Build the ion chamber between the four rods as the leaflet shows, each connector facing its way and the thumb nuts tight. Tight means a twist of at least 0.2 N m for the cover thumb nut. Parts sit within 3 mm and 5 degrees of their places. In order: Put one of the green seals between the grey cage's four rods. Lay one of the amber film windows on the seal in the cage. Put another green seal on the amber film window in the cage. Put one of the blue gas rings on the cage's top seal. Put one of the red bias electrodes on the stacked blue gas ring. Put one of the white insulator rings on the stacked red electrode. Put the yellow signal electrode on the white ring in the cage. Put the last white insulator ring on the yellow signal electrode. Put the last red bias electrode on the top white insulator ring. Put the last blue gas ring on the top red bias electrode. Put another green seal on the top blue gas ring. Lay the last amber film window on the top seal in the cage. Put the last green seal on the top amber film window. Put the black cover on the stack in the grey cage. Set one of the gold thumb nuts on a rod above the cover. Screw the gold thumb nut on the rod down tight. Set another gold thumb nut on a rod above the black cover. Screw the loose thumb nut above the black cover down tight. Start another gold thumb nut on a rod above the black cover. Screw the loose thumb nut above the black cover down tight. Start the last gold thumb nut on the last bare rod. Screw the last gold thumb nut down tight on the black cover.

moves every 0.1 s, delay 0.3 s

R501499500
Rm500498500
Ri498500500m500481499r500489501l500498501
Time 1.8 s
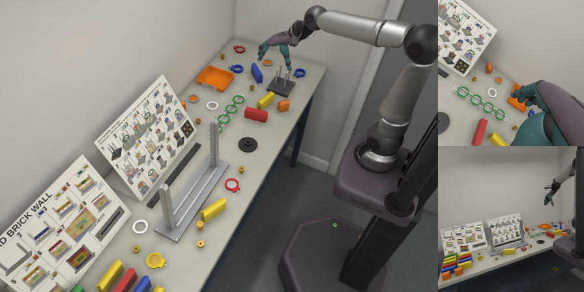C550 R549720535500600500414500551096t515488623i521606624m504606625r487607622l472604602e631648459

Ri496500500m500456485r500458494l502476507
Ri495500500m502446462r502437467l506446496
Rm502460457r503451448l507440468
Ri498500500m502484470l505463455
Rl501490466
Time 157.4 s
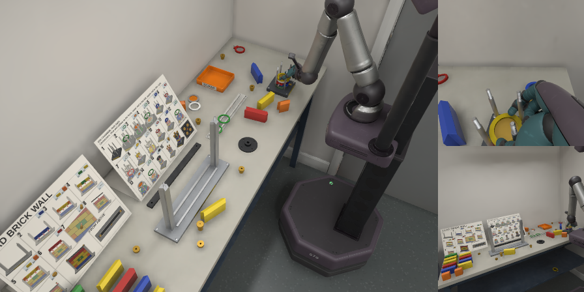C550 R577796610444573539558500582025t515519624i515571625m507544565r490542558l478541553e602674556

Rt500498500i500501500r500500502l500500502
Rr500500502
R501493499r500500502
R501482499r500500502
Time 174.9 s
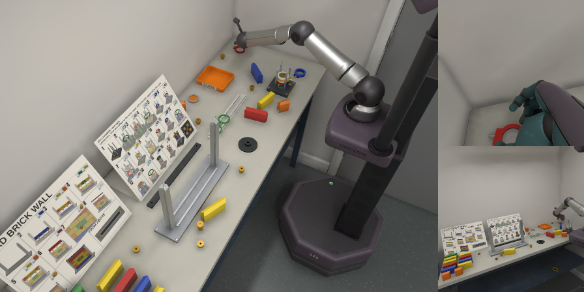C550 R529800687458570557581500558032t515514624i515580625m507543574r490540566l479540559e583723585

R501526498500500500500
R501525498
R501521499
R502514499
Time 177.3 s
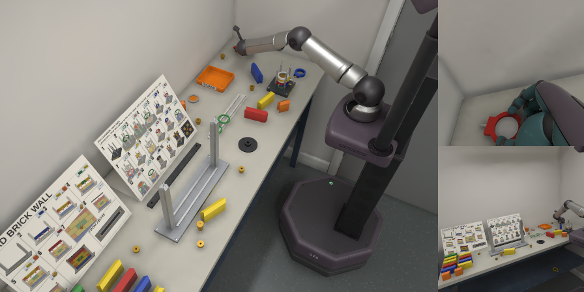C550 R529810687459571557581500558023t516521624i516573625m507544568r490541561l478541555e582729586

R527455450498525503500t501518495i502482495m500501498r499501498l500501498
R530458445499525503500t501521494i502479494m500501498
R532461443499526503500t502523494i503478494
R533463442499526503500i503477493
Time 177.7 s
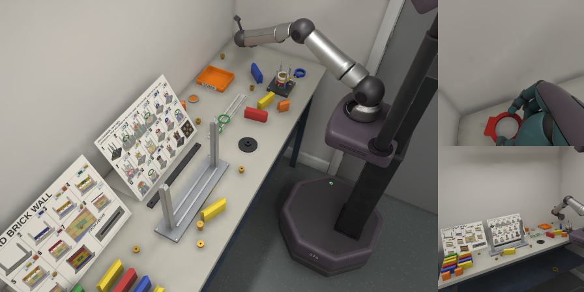C550 R533794681467571563590503544023t515521624i515573626m507544565r490542558l478541553e582716582

R534466441499526503500t502525493i503476493
R535470440499526503500t502526492i502475492m500500501
R535476438500526503500t502527492i502474492e508469475
R537482437500526503500t503528491i503473491
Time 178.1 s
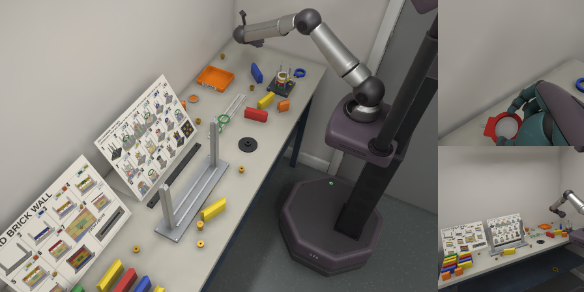C550 R542782664482570569598507518024t515521624i517573625m507545563r489543557l478542551e584702574

R537487436500526503500t503529491i503472491m500500499
R538490436500527503500
R538491436500527503500
R538492436501526503500
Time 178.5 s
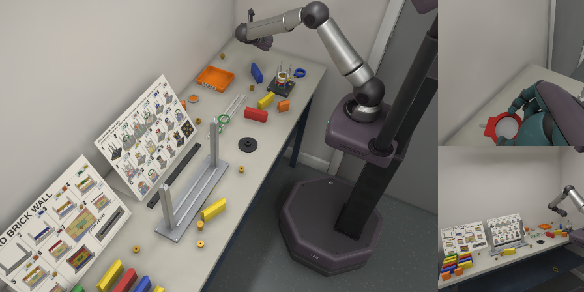C550 R553774645498570571599511492023t515521624i516573625m507545564r489543557l478542551e588691567

R536495440501525503500
R533498445501523502500
R526505456500520502500
R519511468500515501500
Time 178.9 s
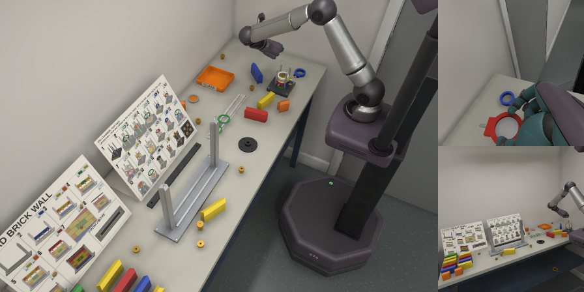C550 R565771626515570570593514465023t515521624i516573625m507545563r489543557l478542551e592683560

R512511481500510501500
Rt503526492i503475492r500500499
Rt502518496i502483496l500500499
Rt501512497i501489497r500501499
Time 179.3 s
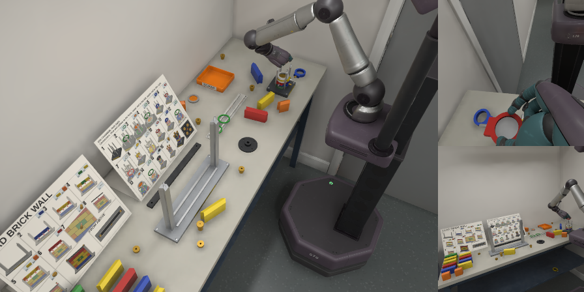C550 R573772611528570566583517446023t515521624i516573625m507545563r489543557l478542551e594679557

R502500499500501500500
hold
hold
R501502501500502501500
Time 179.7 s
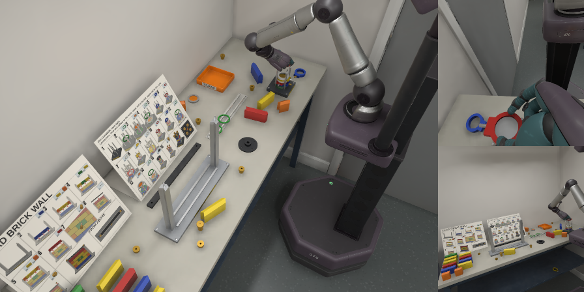C550 R575774608531570564580517443023t515521624i516573625m507545563r490543556l478542551e594679557

R501505502499503502500
R501507502
R501509501
R501510500
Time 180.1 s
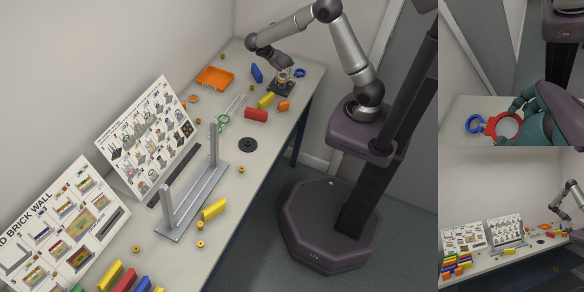C550 R575774608532570564579517442024t515521624i516574625m507545563r490544556l478542550e594680557

R501512500
R501512500
R500511501
R500510501
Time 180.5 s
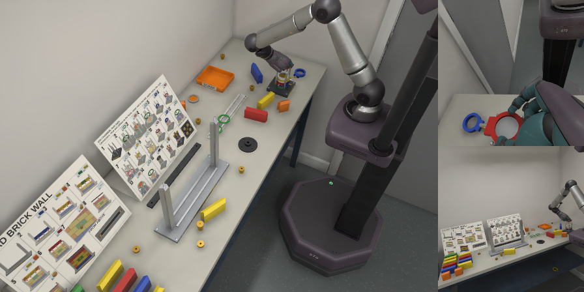C550 R575777609532571563578518440024t515521624i516574625m507545563r490544556l478542550e593681559

R500508500
R501506500
R501504500
R502502499
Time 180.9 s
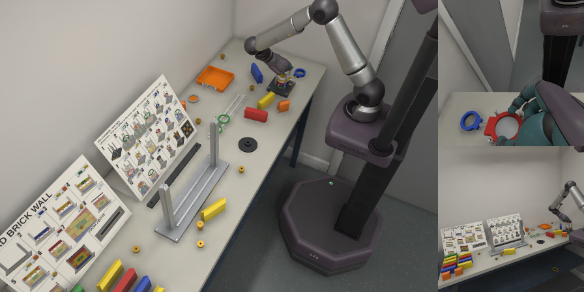C550 R575781609532571563578518440024t515521624i516574625m507545563r490544556l478542550e592683560

R503501498
R503501498
hold
R502503499
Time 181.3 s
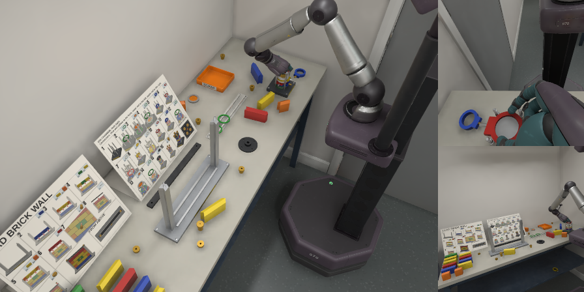C550 R575782609532571563578518440024t515521624i516574625m507545563r490544556l478542550e591684560

R501504500
R500504500498500498500
R499503501496500495500t501516497i501485497
R498504502494500492500t501519496i501482496
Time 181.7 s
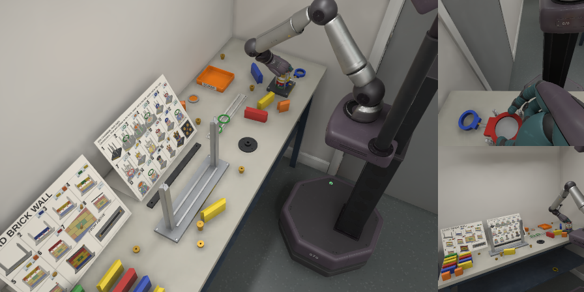C550 R575783608532571563578518440024t515520624i516573625m507545563r490544556l478542550e591683560

R497506502493500490500t501517497i501484497
R498507501493500490500t500512498i501488498
R499509501494500492500
R500512500
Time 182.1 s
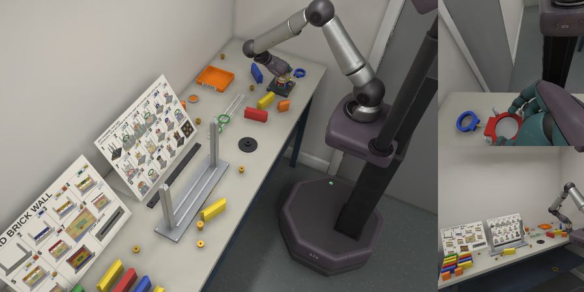C550 R575784609536572560579511439024t516521624i515573625m507545563r490544556l478542550e589686562

R500515500
R500515500
R500514500
hold
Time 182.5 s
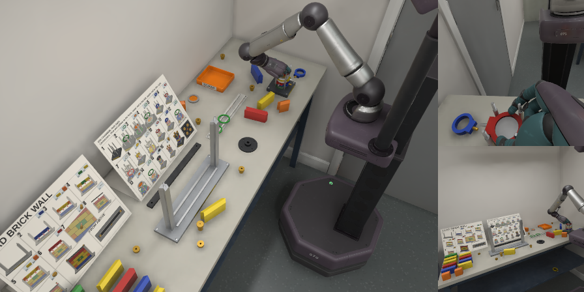C550 R574787609542572555579501439024t516521624i515573625m507545563r490544556l478542550e585692565

hold
Rt500513497i501486497
Rt501517496i502483496
Rt501520495i502480495
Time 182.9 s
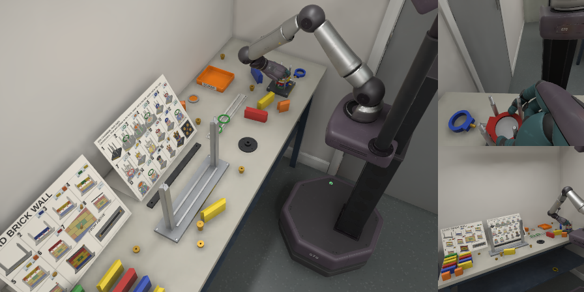C550 R574791609542572555579501439023t516521624i515574625m507545563r490544556l478542550e584695566

R501500500t502523494i503477494
Rt502524493i503476493l500500501
Rt501517496i501482496m500499503r500498502
Rt500504499i499495499m500499506r500499504l501499503
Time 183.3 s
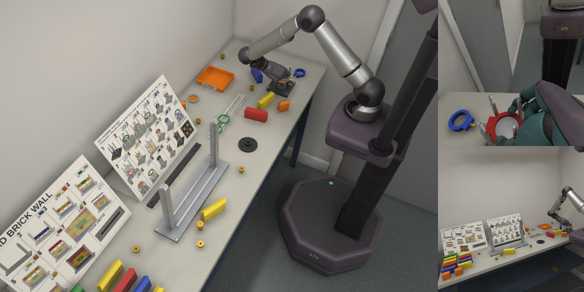C550 R574792609542572555579501439023t516521624i516574625m507545563r490544556l478542550e584695566

Rt500494500i499505500m500498508r500498508l501498507
Rt499492500i499506500m500499508r500499505l501498504
Ri499507500m500500506
Rr500500502l500500502
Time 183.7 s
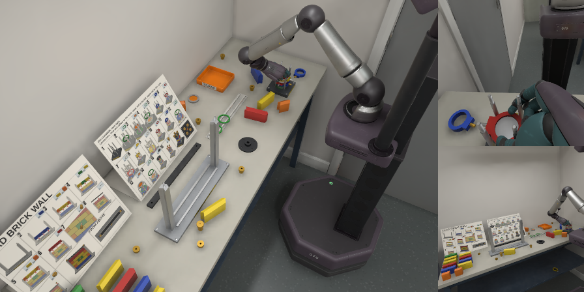C550 R574792609542572555579501439023t515521624i515574625m507544567r490542559l478541553e584695566

Rt500499500i500501500
R501498500i500499500r500500502
R501488500l501500501
R501475500t500501500r500499501l501500501e505487491
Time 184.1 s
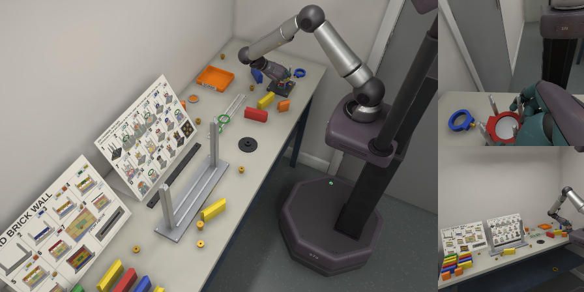C550 R574792609542572555579501439034t515514624i515581625m507543574r490541564l478539557e584695566

R501463499e510481488
R501457500500499500500t500494500i500506500r500499501
R500460504499495500500
R498465510498489501500
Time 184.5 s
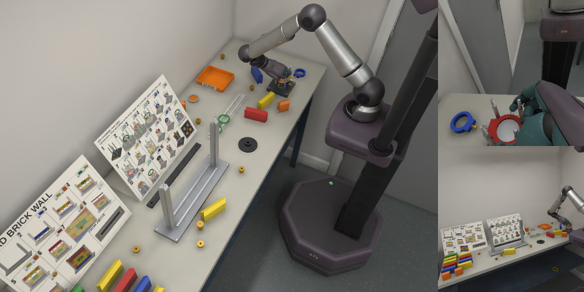C550 R574788609542572555579501439033t515514624i515580625m507543574r490541565l479540559e584693565

R495476518496483502500
R492485526494480503500
R490493532491478504500
R489497536488478505500
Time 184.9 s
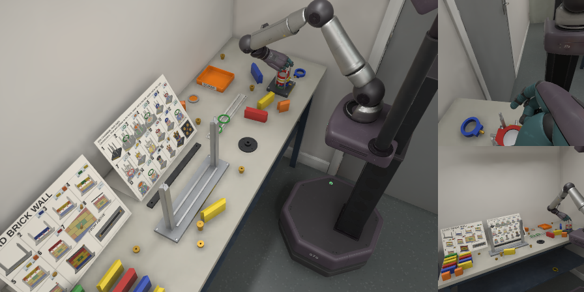C550 R574776611538573557583501444041t515508624i515585625m507543574r490540566l479540559e589686561

R488499538486479506500
R487500539484480506500
R487502539482482505500
R487503540481482504500
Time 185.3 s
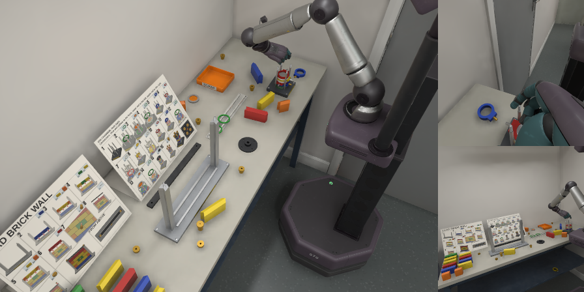C550 R570774620521580556593500465042t515508624i515585625m507543574r490540566l479540559e593684562

R487504540481482503500
R489505540481482502500
R491505540483480501500
R494507540484479500500
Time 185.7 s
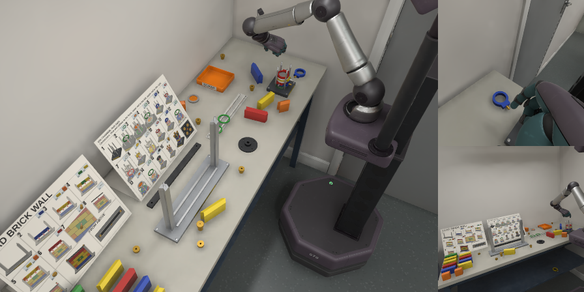C550 R565775632507591542599500483042t515508624i515585625m507543574r490540566l479540559e596685568

R501509537487477500500
R509510533490476499500
R518510523493475499500
R525509514496474499500
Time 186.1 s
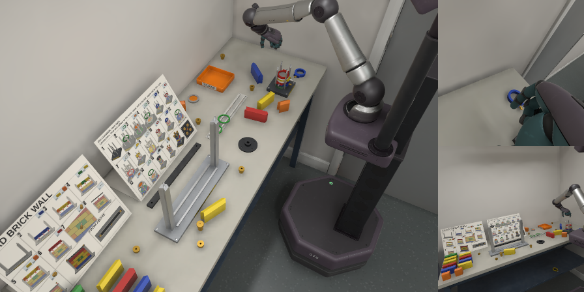C550 R562777644499597525600500504042t515508624i515585625m507543574r490540566l479540559e597691576

R528508505498474500500
R529506499500474500500
R528505495501474501500
R526505492502474501500
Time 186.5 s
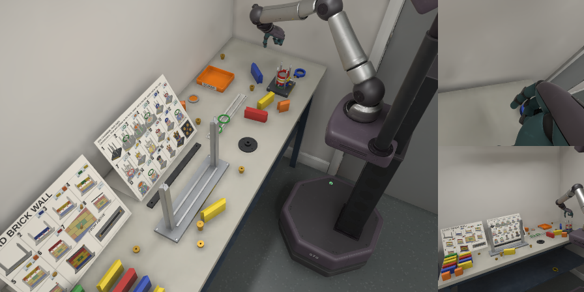C550 R567781651495599516595500531042t515508624i515585625m507543574r490540566l479540559e602691580

R525504491503474502500
R525504491503474502500e524474480
R524503490503474503500
R524503491503474504500
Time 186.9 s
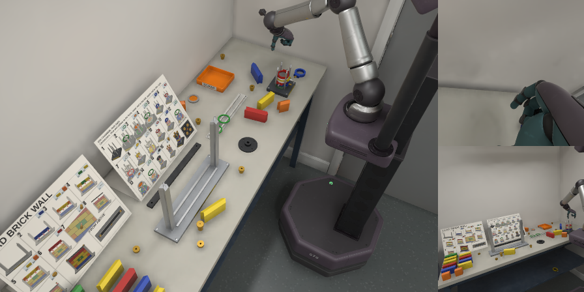C550 R575783650490598514583500556042t515508624i515585625m507543574r490540566l479540559e611683577

R522504490504474505500
R522504491504474505500
R522505491503474506500
R521505491503475506500
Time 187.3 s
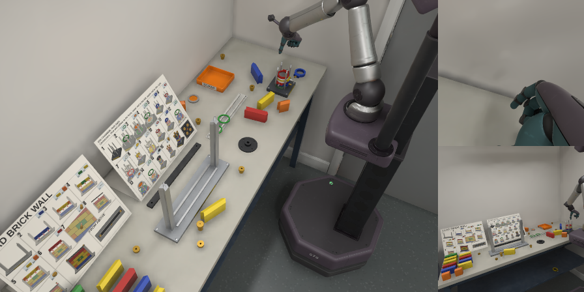C550 R582784647483597514564500577042t515508624i515585625m507543574r490540566l479540559e619675570

R519504492502478505500
R515504492501482504500
R512504494501485504500
R512504494500487503500
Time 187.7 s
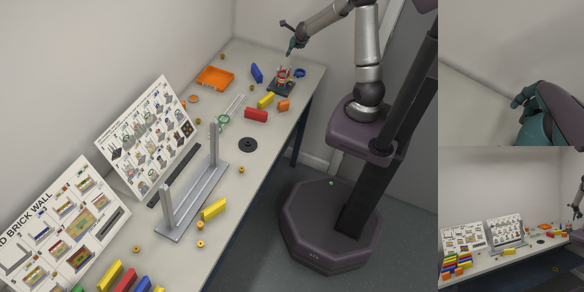C550 R588785645473596512541500591042t515508624i515585625m507543574r490540566l479540559e625670566

R511504495500487503500
R511503496500488503500
R508502497500491503500
R505501498
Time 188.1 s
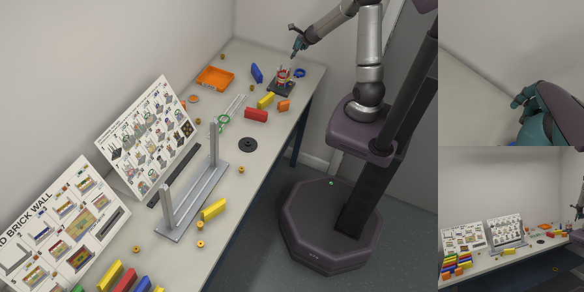C550 R591787643468594508525500597042t515508624i515585625m507543574r490540566l479540559e629669564

hold
hold
hold
hold
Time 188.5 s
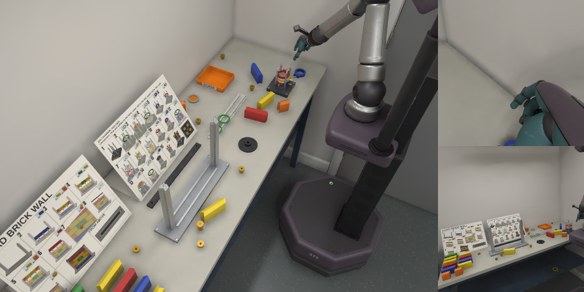C550 R593788642465594505516501599042t515508624i515585625m507543574r490540566l479540559e637669567

R504501498501496501500
R507503497501491502500
R512506496500485503500
R516507496500480504500
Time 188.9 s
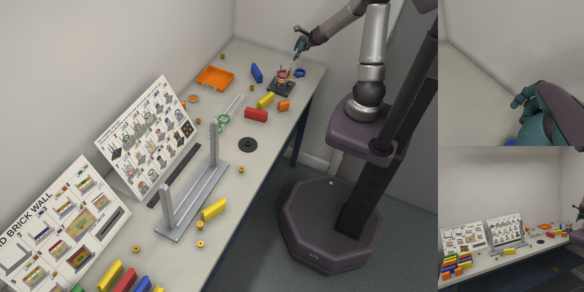C550 R593788642465594505516501599042t515508624i515585625m507543574r490540566l479540559e638670567

R517510495500476505500
R518511495500475505500
R518513495500474505500
R517515496500474504500
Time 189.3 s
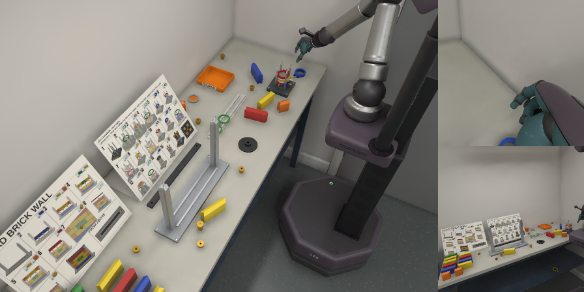C550 R596790641462593499500501600042t515508624i515585625m507543574r490540566l479540559e650672571

R514518496500475503500
R510520497500477502500
R506519498500480501500
R504517499500484501500
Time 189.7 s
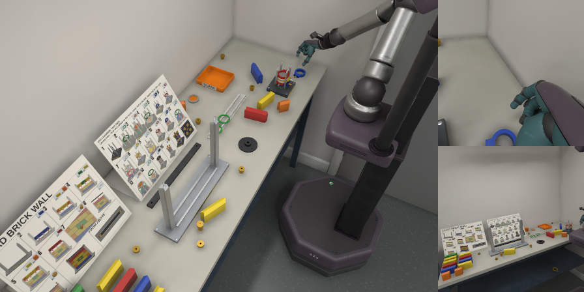C550 R602794639460591488472501596042t515508624i515585625m507543574r490540566l479540559e673683576

R502511499
R501506499501495500500
hold
hold
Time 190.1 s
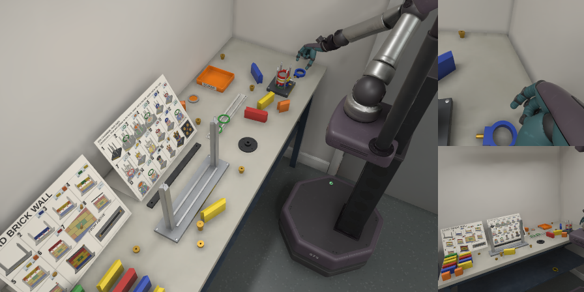C550 R604800638463590479453500588042t515508624i515585625m507543574r490540566l479540559e684694580

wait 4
R499499499
hold
hold
R499508498
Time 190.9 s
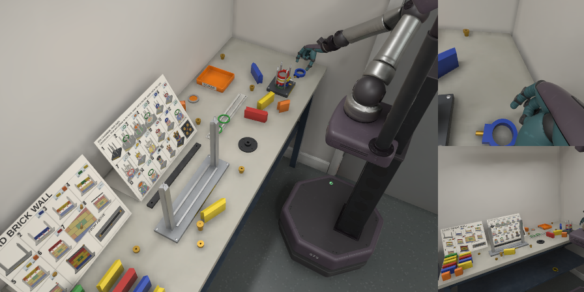C550 R604801638463591479450500587042t515508624i515585625m507543574r490540566l479540559e685697581

R499516498
R499524498
R499526499
R499524499
R499520499500500500500
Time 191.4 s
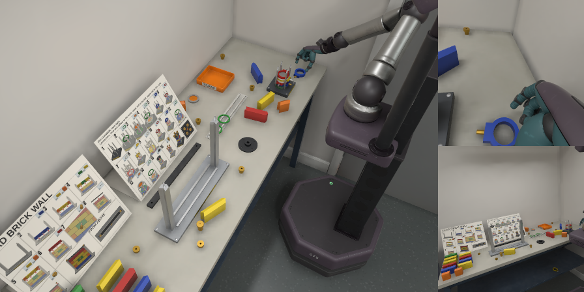C550 R603804638463591479450500587042t515508624i515585625m507543574r490540566l479540559e686698582

R499514498
R500507498
hold
R500500499t500507500i500495500
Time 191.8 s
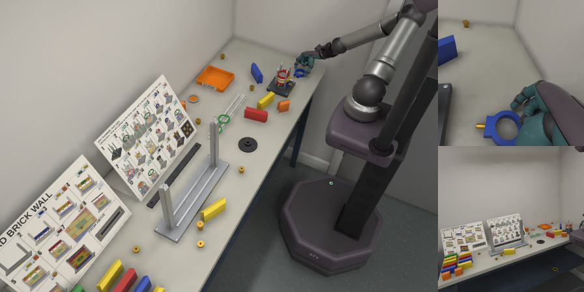C550 R603811638463591479450500587042t515508624i515585625m507543574r490540566l479540559e687704585

hold
Ri500495500
Rt500504500i500495500
Rt501503500i501496500
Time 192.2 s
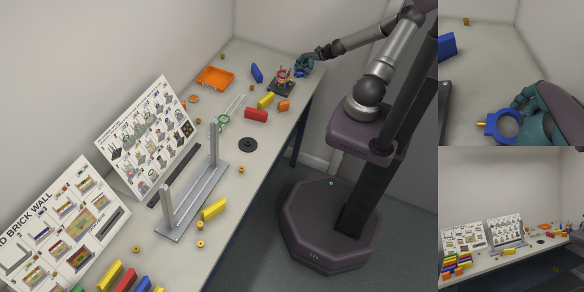C550 R603813638463591479450500587037t515511624i515583625m507543574r490540566l479540559e687706586

Rt502514498i502485498m500500497r500501498l500500499
Rt502525495i503475495r500500497l500500497
Rt502528494i503472494m500500497r500500497
Rt502529493i503470493m500500497r500500497l501501498
Rt502530493m500500497r500500497l501501498
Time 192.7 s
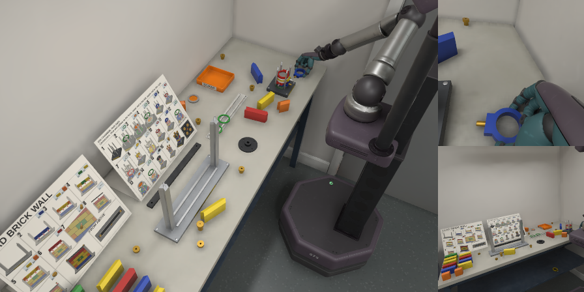C550 R603813638463591479450500587032t515515624i515579625m507543573r490540565l479540559e687706586

Rm500500497r500500497l501501498
Rm500500497r500500497l500500498
hold
Rm500500497r500501497l500500498
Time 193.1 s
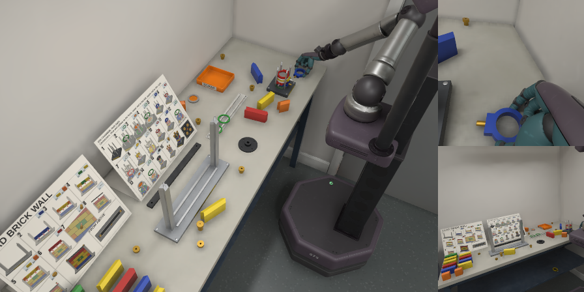C550 R603813638463591479450500587031t515515624i515578625m507543569r490540561l479541555e687706586

hold
R500497499
R500487499m500501498r500501499l500501499
R500474499500498500500
R498457497500493500500
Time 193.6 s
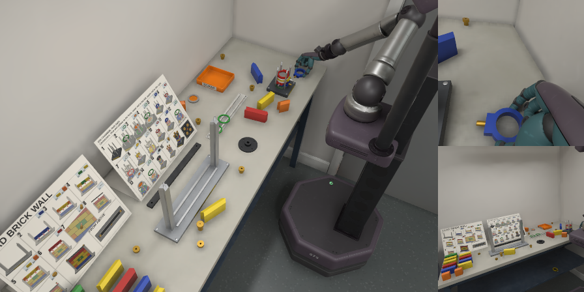C550 R603813638463591479450500587031t515515624i515578625m507544565r490541557l479541552e687706586

R496445493500486500500m500501499r499501499l500500499
R493436487500481500500
R490433481500477500500e491463473
R485433473500476500500e490466473
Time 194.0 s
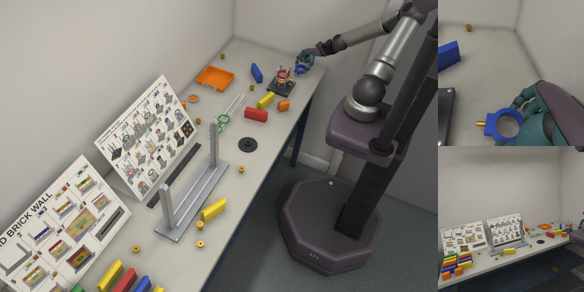C550 R603804638464590478447500585031t515515624i515578625m507545563r490542557l478542552e686701583

R482435466500475500500
R478442458499475500500
R474451450499475500500
R471463443499475500500
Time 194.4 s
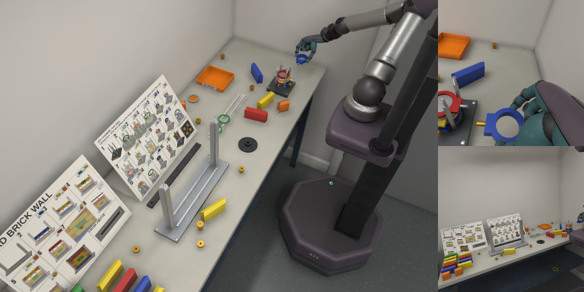C550 R600784632470591470429500571032t515515624i515578625m507545562r489542556l478542551e684690575

R468473438500475500500
R466484434499475500500
R465491433499475501500
R465499432499476501500
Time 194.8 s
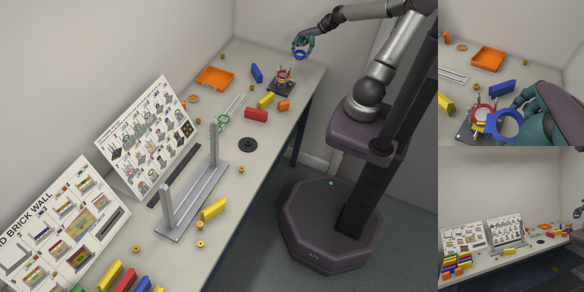C550 R592769617479591463413500549032t515515624i515578625m507545562r489542556l478542551e681682568

R466504432500476501500
R466510432500476500500
R466514433500475500500
R466518433500475500500
